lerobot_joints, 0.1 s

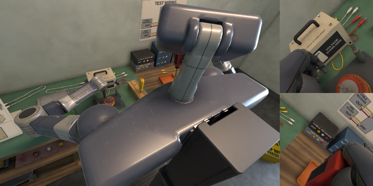R joints 84 80 -47 112 81 -99 19, 396 -374 321, 0 0 -100, 100 0 0, 36, tips 16 13 124, 20 64 127, 4 64 126, -13 55 121, -28 56 109. L joints 40 75 -97 103 42 -64 59, 515 91 97, 1 -1 -100, -97 23 -2, 30, tips 15 -16 124, 15 -78 126, 7 -43 75, -10 -40 66, -21 -39 60. Torso joints 530. Base. Camera -118 230 789, 57 -38 -73, -48 -87 8
{"right_j1.pos": 84.5, "right_j2.pos": 79.8, "right_j3.pos": -46.8, "right_j4.pos": 112.1, "right_j5.pos": 81.4, "right_j6.pos": -99.4, "right_j7.pos": 18.9, "right_grip.pos": 37, "right_thumb_x.pos": 15.7, "right_thumb_y.pos": 13.2, "right_thumb_z.pos": 124.1, "right_index_x.pos": 20.4, "right_index_y.pos": 64.3, "right_index_z.pos": 126.8, "right_middle_x.pos": 4.3, "right_middle_y.pos": 63.9, "right_middle_z.pos": 126.4, "right_ring_x.pos": -12.8, "right_ring_y.pos": 55.2, "right_ring_z.pos": 121.1, "right_little_x.pos": -27.7, "right_little_y.pos": 56.4, "right_little_z.pos": 109.3, "left_j1.pos": 40.5, "left_j2.pos": 74.5, "left_j3.pos": -96.9, "left_j4.pos": 102.9, "left_j5.pos": 41.9, "left_j6.pos": -63.8, "left_j7.pos": 58.8, "left_grip.pos": 31, "left_thumb_x.pos": 14.8, "left_thumb_y.pos": -15.8, "left_thumb_z.pos": 124.5, "left_index_x.pos": 15.0, "left_index_y.pos": -78.4, "left_index_z.pos": 125.8, "left_middle_x.pos": 6.6, "left_middle_y.pos": -43.2, "left_middle_z.pos": 74.5, "left_ring_x.pos": -9.9, "left_ring_y.pos": -40.3, "left_ring_z.pos": 65.9, "left_little_x.pos": -21.0, "left_little_y.pos": -39.1, "left_little_z.pos": 59.6, "t1.pos": 530.0, "forward.pos": 0.0, "left.pos": 0.0, "turn_left.pos": 0.0}

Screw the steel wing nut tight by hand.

{"right_j1.pos": 84.5, "right_j2.pos": 80.0, "right_j3.pos": -46.7, "right_j4.pos": 112.0, "right_j5.pos": 81.5, "right_j6.pos": -99.5, "right_j7.pos": 19.0, "right_grip.pos": 22, "right_thumb_x.pos": 18.3, "right_thumb_y.pos": 49.2, "right_thumb_z.pos": 115.1, "right_index_x.pos": 19.7, "right_index_y.pos": 42.1, "right_index_z.pos": 118.5, "right_middle_x.pos": 5.5, "right_middle_y.pos": 50.7, "right_middle_z.pos": 120.5, "right_ring_x.pos": -12.8, "right_ring_y.pos": 55.5, "right_ring_z.pos": 121.2, "right_little_x.pos": -27.6, "right_little_y.pos": 56.3, "right_little_z.pos": 109.3, "left_j1.pos": 38.3, "left_j2.pos": 73.7, "left_j3.pos": -95.8, "left_j4.pos": 102.7, "left_j5.pos": 39.3, "left_j6.pos": -69.7, "left_j7.pos": 65.7, "left_grip.pos": 31, "left_thumb_x.pos": 14.9, "left_thumb_y.pos": -15.2, "left_thumb_z.pos": 124.5, "left_index_x.pos": 15.0, "left_index_y.pos": -78.4, "left_index_z.pos": 125.7, "left_middle_x.pos": 6.6, "left_middle_y.pos": -43.1, "left_middle_z.pos": 74.5, "left_ring_x.pos": -9.9, "left_ring_y.pos": -40.4, "left_ring_z.pos": 66.1, "left_little_x.pos": -21.6, "left_little_y.pos": -39.1, "left_little_z.pos": 58.9, "t1.pos": 530.2, "forward.pos": 0.0, "left.pos": 0.1, "turn_left.pos": 0.0}
